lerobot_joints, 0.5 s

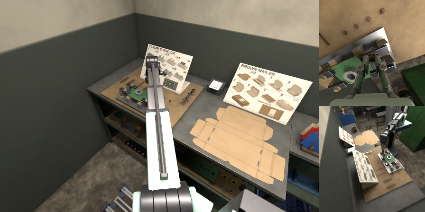R joints 51 96 131 131 0 -96 -117, 505 -555 130, 0 0 -100, -91 41 0, 16. Torso joints 658. Base. Camera 1 102 792, 41 -59 -70, -83 -56 0
{"j1.pos": 50.7, "j2.pos": 95.5, "j3.pos": 130.9, "j4.pos": 130.9, "j5.pos": 0.1, "j6.pos": -95.8, "j7.pos": -116.6, "grip.pos": 17, "t1.pos": 658.1, "forward.pos": 0.0, "left.pos": 0.0, "turn_left.pos": 0.0}

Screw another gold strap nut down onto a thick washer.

{"j1.pos": 50.7, "j2.pos": 95.5, "j3.pos": 130.2, "j4.pos": 130.2, "j5.pos": 0.3, "j6.pos": -95.4, "j7.pos": -40.1, "grip.pos": 11, "t1.pos": 658.1, "forward.pos": 0.2, "left.pos": 0.0, "turn_left.pos": 0.0}
